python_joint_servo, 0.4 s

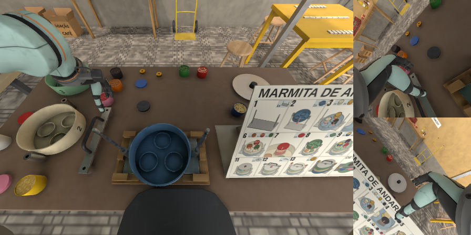R joints 71 140 -34 111 156 -78 23, 399 -410 338, -1 0 -100, 99 17 -1, 81, tips 13 -10 103, 18 89 104, 3 90 105. L joints 121 87 -92 131 114 -91 103, 453 225 139, -28 0 -96, -95 -11 28, 67, tips 13 1 105, 17 -79 105, 3 -79 105. Torso joints 129. Base. Head 0 43. Camera 218 -1 436, 51 0 -86, 0 -100 0
right.servo_j([1.231, 2.441, -0.596, 1.937, 2.715, -1.367, 0.396])
right.gripper.move(0.081)
right.move_thumb(0.013, -0.010, 0.103)
right.move_index(0.018, 0.089, 0.104)
right.move_middle(0.003, 0.090, 0.105)
left.servo_j([2.106, 1.526, -1.610, 2.291, 1.992, -1.593, 1.801])
left.gripper.move(0.067)
left.move_thumb(0.013, 0.001, 0.105)
left.move_index(0.017, -0.079, 0.105)
left.move_middle(0.003, -0.079, 0.105)
torso.move(0.129)
base.move(0.000, 0.000, 0.000)
head.move(0.000, 0.750)

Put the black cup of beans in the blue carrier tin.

right.servo_j([1.231, 2.441, -0.597, 1.937, 2.715, -1.366, 0.396])
left.servo_j([1.973, 1.467, -1.565, 2.014, 1.824, -1.442, 1.520])
left.gripper.move(0.068)
